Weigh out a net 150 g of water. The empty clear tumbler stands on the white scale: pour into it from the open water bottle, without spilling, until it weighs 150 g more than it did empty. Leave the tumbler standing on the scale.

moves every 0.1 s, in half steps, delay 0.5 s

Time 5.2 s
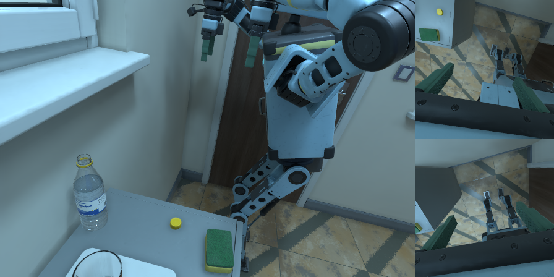C532 R504548475500600500519500598110e525505547 L533532410499600500518500598110e569500345

hold
L498500501
L492502501503502501500
L477506503506502504500
L462510503510504509500
L447512502512504513500e470530484
L432516504515506515500e462540481
L420520505518506518500e461550479
L408524503522504521500e460560477
L400528500523502525500e462570477
L393532492525500529500e467580477
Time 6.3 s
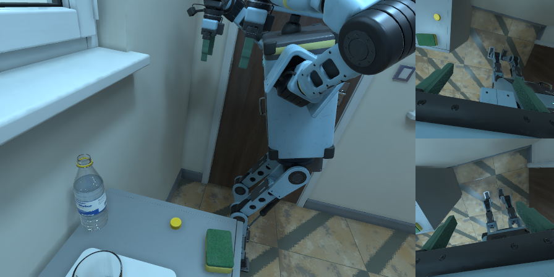C532 R504548475500600500519500598110e525505547 L528533410496600504520496598110e567502344

L387538484523498530500e473590476
L384544474522494532500e478594483
L385552463520490533500e489600485
L393556449516484534500e501606487
L402564434511482532500e511606491
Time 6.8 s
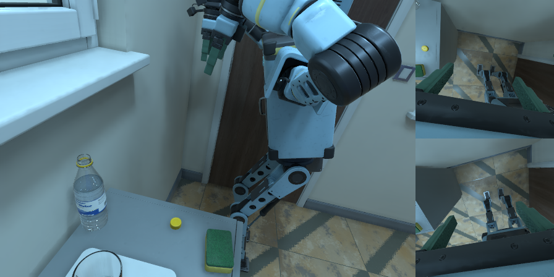C532 R504548475500600500519500598110e525505547 L503540411477594525527482595110e555521338

L413574419507478532500e526604496
L429580406501476528500e539598499
L445582397495476526500e548588502
L462584392490476523500e554578506
L481586391484474519500e560572510
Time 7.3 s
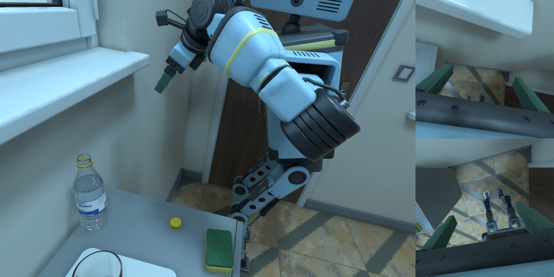C532 R504548475500600500519500598110e525505547 L475551402452580537526472593110e552542334

L494576396483476516500e558556511
L508574404481480512500e559548512
L516566413481482508500e555540512
L519552425483486507500e546528511
L521544440486488503500e539520510
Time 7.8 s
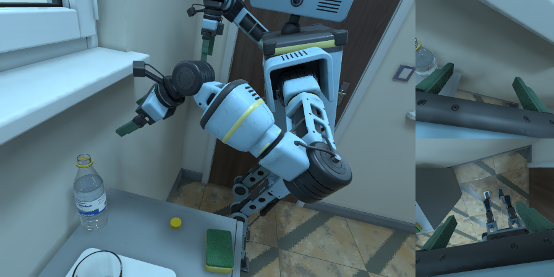C532 R504548475500600500519500598110e525506547 L457573377428565524513478597110e563566334

L517532456488492503500e529514508
L511518474492494501500
L506510489
hold
hold
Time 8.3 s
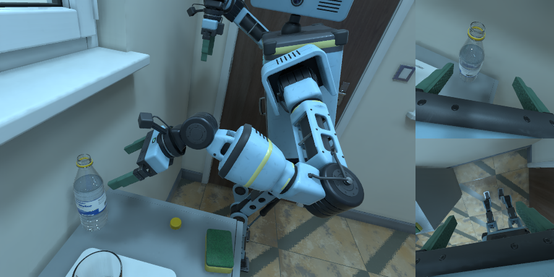C532 R504548474500600500519500598110e525505547 L459592351419558501496494600110e577578338

L491512499500506515500e515496500
L480522499500512530500e523490499
L471532499500514532500e512490497
L463532500501512528500e490492496
L455532501501510523500e470496495
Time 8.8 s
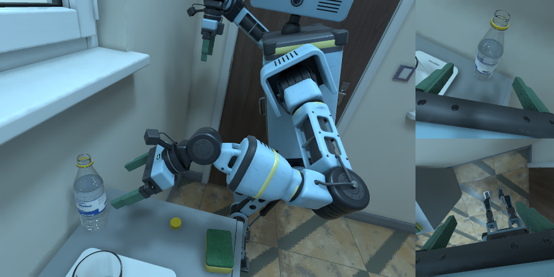C532 R504548475500600500519500598110e525505547 L462596345418557493492500600110e582580339

L451526503499510520500
L451522503500508515500
L453516502500504511500
L460512501499502507500
L465508504
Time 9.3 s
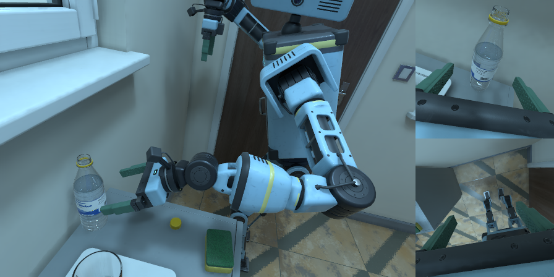C532 R504548474500600500519500598110e525505547 L455602345408539501501499600110e583579338

L473506502
L478506500
hold
L496500500
hold
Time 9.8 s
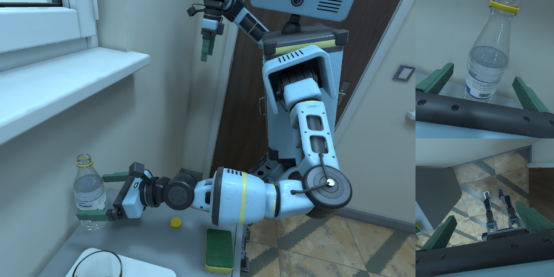C532 R504548474500600500519500598110e525505547 L443608345404526506506500600110e572581339

L500500500
hold
hold
L500500500500500500460
L500500500500500500460
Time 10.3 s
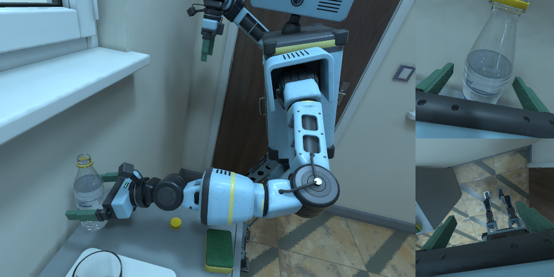C532 R504548474500600500519500598110e525505547 L438609345404526506506500600110e567581339

L500500500500500500460
L500500500500500500463
hold
hold
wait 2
L502492499
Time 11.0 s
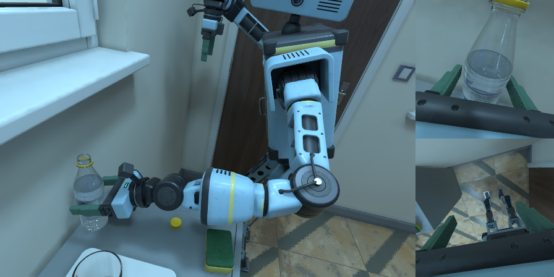C532 R504548475500600500519500598110e525505547 L438609345404526506506500600075e567581339

L502478499503500501490
L503464497508498503500
L508460493516494507500
L513466488523492508500
L514474486529490508500
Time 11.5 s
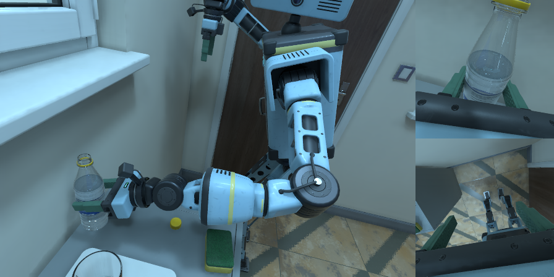C532 R504548475500600500519500598110e525505547 L438609345404526506506500600060e567582339

L515482483533488508500
L517488482534488510500
L518494482533488508500
L520498481535490507500
L520502481535490505500
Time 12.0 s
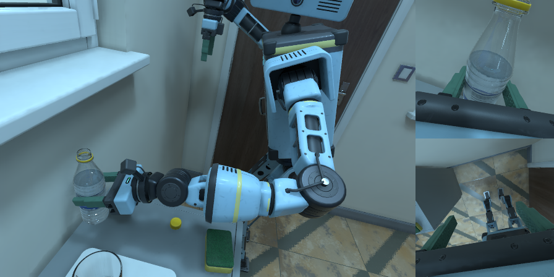C532 R504548474500600500519500598110e525505547 L440602344403522505503489599059e570581339

L519504479535490505500
L520506481535490505500
L518510482535490505500
L517510484534490503500
L514508486533492502500
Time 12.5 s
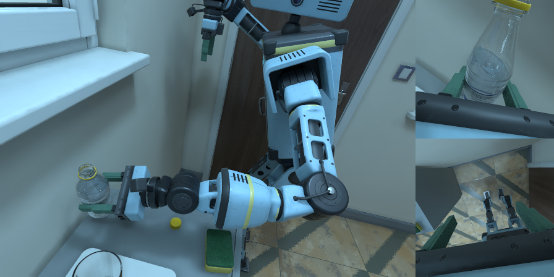C532 R504548474500600500519500598110e525505547 L445599338401514501494455589059e577588343

L511508489531494502500
L509508490529494501500
L508506493526494500500
L504502494522496502500
L503502497518496501500
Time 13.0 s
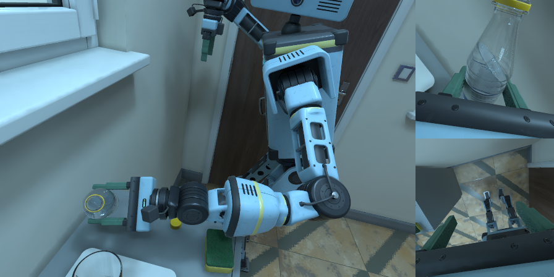C532 R504548474500600500519500598110e525505547 L450602333401511496489431571059e581593346

L503500497515496500500
L502500499513498501500
L500498500
hold
hold
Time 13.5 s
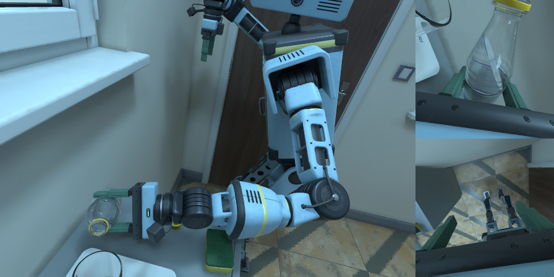C532 R504548474500600500519500598110e525505547 L452604331401511494487415551059e583595347

hold
L498496496510500503500
L495494493519500505500
L494492496520500507500
L498492501520500507500
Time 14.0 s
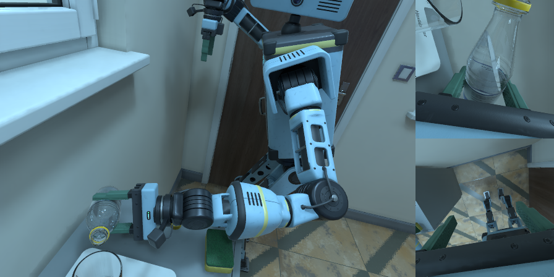C532 R504548474500600500519500598110e525505547 L452604330401512493487411543059e583596348

L500492504520500507500
L500490504518500506500
L499488503515500505500
L501488502512500504500
L501488502510500504500
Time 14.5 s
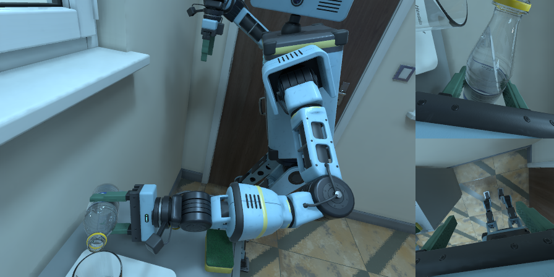C532 R504548474500600500519500598110e525505547 L451604329401509495490406533060e582590344

L501490502510500503500
L500490500508500503500
L500490500506500504500
L500494500505500502500
L500496500
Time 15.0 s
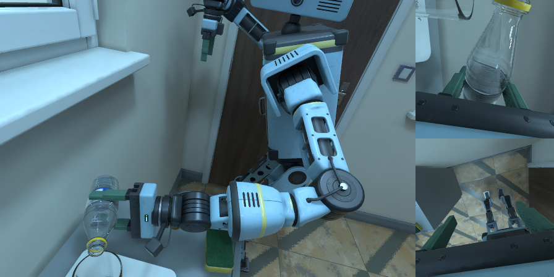C532 R504548474500600500519500598110e525505547 L451601330400505496494402518060e581582340

L501494502503500501500
L501494502
L500496500503500501500
L500496500
L500496500503500501500
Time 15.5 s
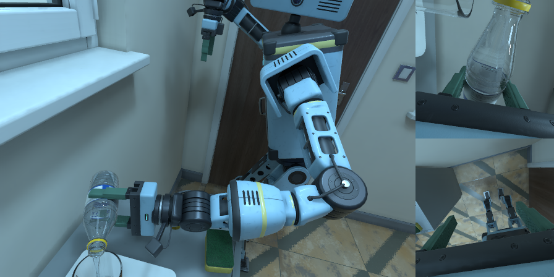C532 R504548474500600500519500598110e525505547 L451599330400503496497401512060e581580339

hold
L501498502
hold
hold
L500498500
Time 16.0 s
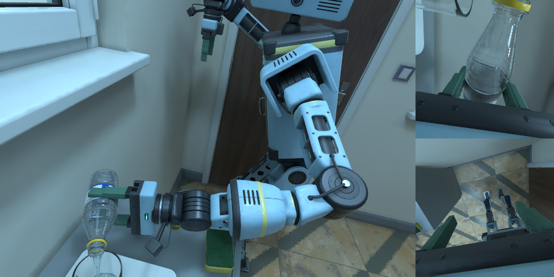C532 R504548474500600500519500598110e525505547 L451599330400503496497401510059e581580339

hold
hold
L500496500503500501500
L500494500
L500494500503500501500
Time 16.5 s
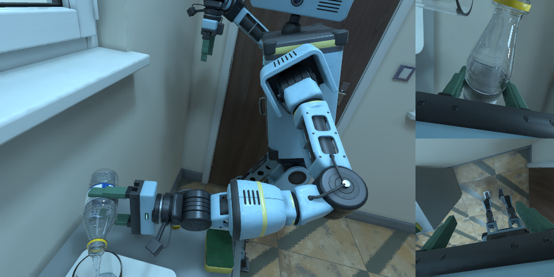C532 R504548474500600500519500598110e525505547 L451598330400502496497400509059e581580339

L501494502504500500500
hold
L502496499503498501500
hold
L500498500501500502500
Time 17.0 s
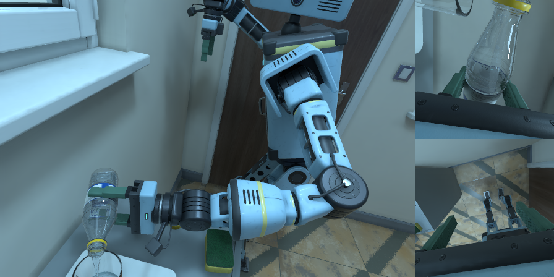C532 R504548474500600500519500598110e525505547 L451598330400502496498400508059e581579338

hold
hold
hold
hold
L500496500
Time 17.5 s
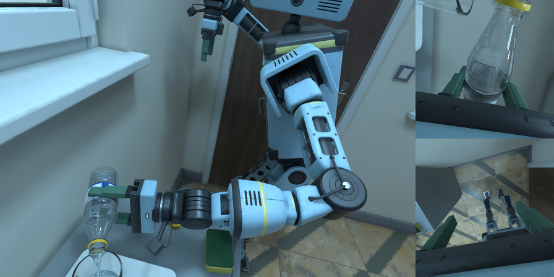C532 R504548474500600500519500598110e525505547 L451598330400502496498400505059e582581339

L500496500503500501500
L501496502
L501496502503500501500
L500496500503500501500
L500496500
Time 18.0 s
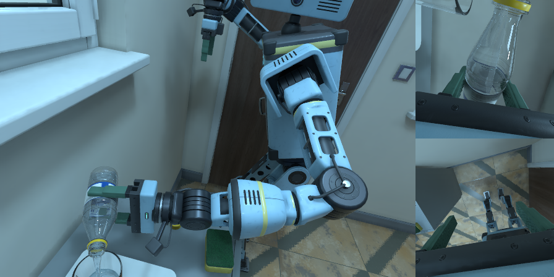C532 R504548474500600500519500598110e525505547 L451597330400501496498400506059e581580339

hold
hold
hold
hold
hold
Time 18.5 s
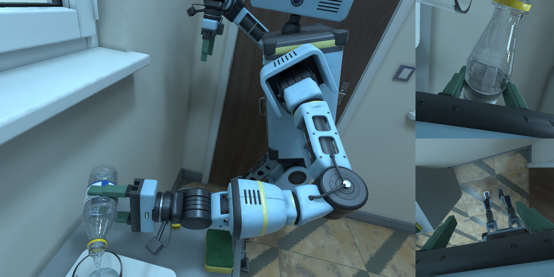C532 R504548474500600500519500598110e525505547 L451597330400501496499400504059e581580339

hold
hold
hold
hold
hold
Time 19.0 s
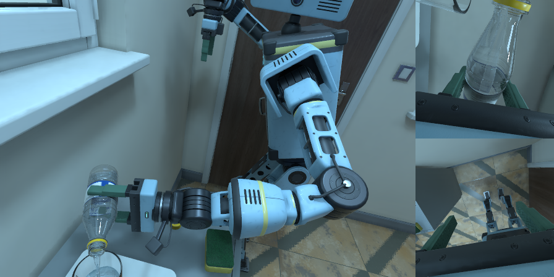C532 R504548474500600500519500598110e525505547 L451597330400501496499400504059e581580339

hold
hold
hold
hold
hold
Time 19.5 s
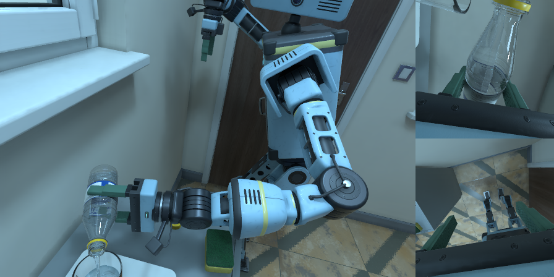C532 R504548474500600500519500598110e525505547 L451597330400501496499400504059e581580339

hold
hold
hold
hold
hold
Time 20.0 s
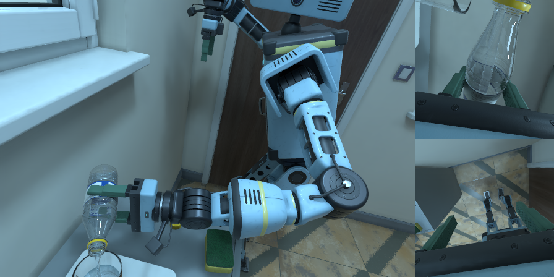C532 R504548474500600500519500598110e525505547 L451597330400501496499400504059e581580339

hold
hold
hold
hold
hold
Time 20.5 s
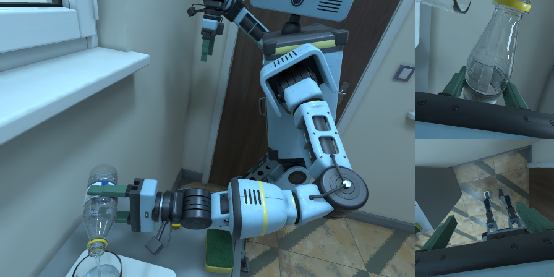C532 R504548474500600500519500598110e525505547 L451597330400501496499400504059e581580339

L500514500485500495500
L502530499470500491500
L501532497466500490500
L501522497466502490500
L502516495465502488500
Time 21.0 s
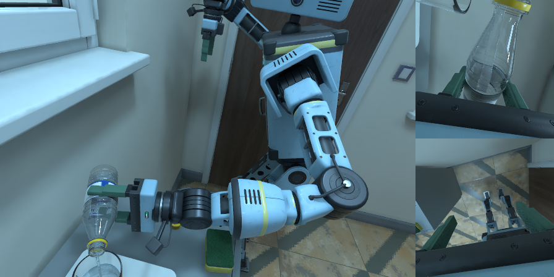C532 R504548474500600500519500598110e525505547 L451597330400501496499400504059e581580339

L503510492466500490500e506550530
L501500497465502495500e501528517
L496492506464504497500e498502501
L492490512465506499500e494496496
L492490516465508499500
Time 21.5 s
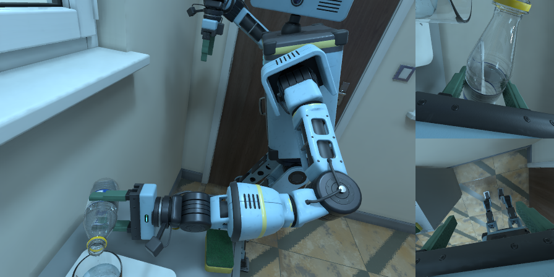C532 R504548474500600500519500598110e525505547 L451603330400507495492404528059e582585341

L489486520465508499500
L487486521464510497500
L485488521464510497500
L482488525464510497500
L480488525464510497500
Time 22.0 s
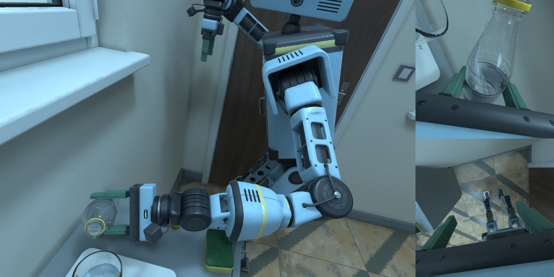C532 R504548474500600500519500598110e525505547 L451603330401511494487420559059e581591345

L482492525465510495500
L482496525465512495500
L481498523467512494500
L484504519467510494500
L485506517470510495500
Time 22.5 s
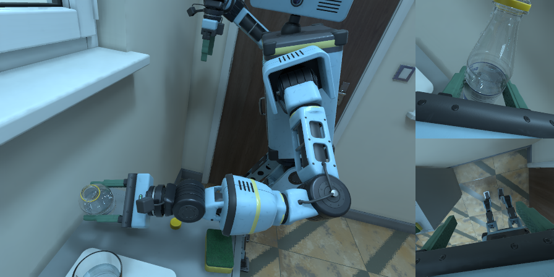C532 R504548474500600500519500598110e525505547 L447600335401513498492445583059e578589343

L488510513474510494500
L489510511478508494500
L493514509480508493500
L495518509482506494500
L494524507488504496500
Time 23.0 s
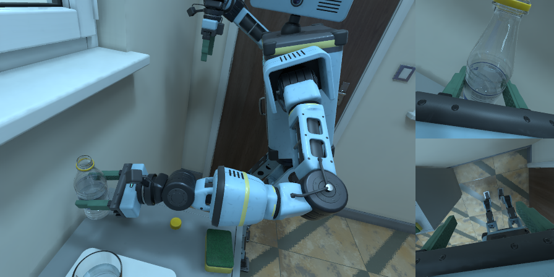C532 R504548474500600500519500598110e525505547 L442600342402518503499475597059e573585340

L496526506493502499500
L497522503
L501518502
L501508502
hold
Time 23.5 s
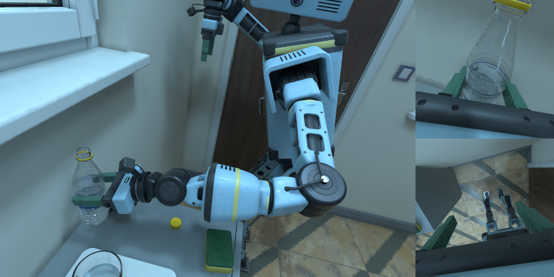C532 R504548474500600500519500598110e525505547 L439604345403526506506498600059e568580338

hold
hold
L500502500500500500540
L500502500500500500540
L500500500500500500540
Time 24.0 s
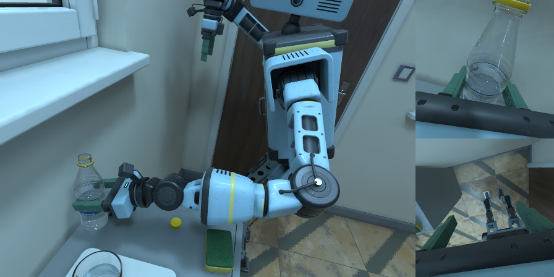C532 R504548474500600500519500598110e525505547 L438609346404526506506500600059e567582339

L500500500500500500531
L500500500
hold
L506498500
L525494498
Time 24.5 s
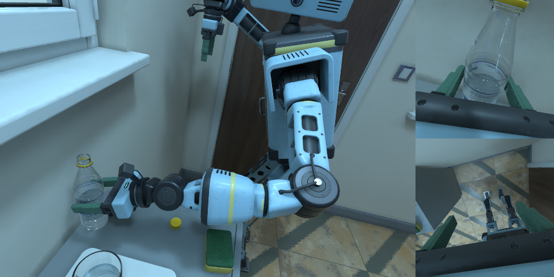C532 R504548475500600500519500598110e525505547 L438609346404526506506500600079e567582339

L548488495
L565478495
L571470495
L571466495
L566464497
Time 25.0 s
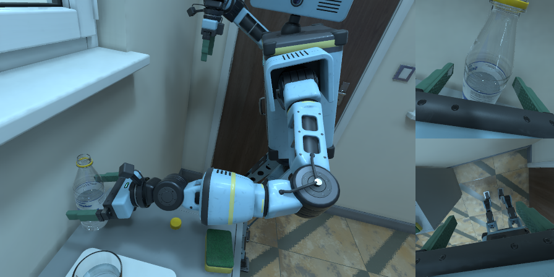C532 R504548475500600500519500598110e525505547 L438609345404526506506500600110e568582339

L557462496
L548460495
L540464497
L530472499
L514486498
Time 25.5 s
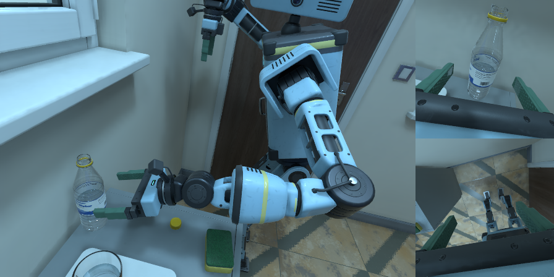C532 R504548475500600500519500598110e525505547 L455603344404526506506500600110e585577338

hold
L498500501
hold
hold
hold
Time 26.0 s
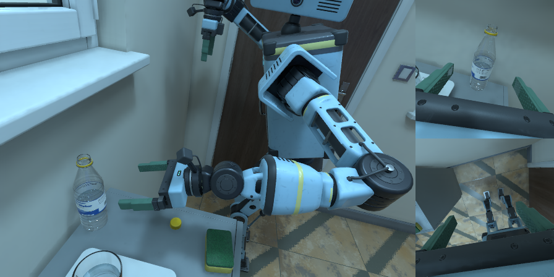C532 R504548475500600500519500598110e525505547 L468593344404526506506500600110e597568337

hold
hold
hold
hold
hold
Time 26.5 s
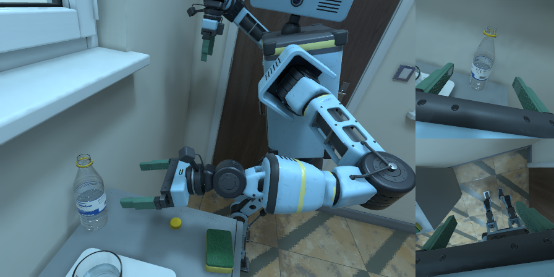C532 R504548475500600500519500598110e525505547 L468593344404526506506500600110e598567337

hold
hold
hold
hold
hold
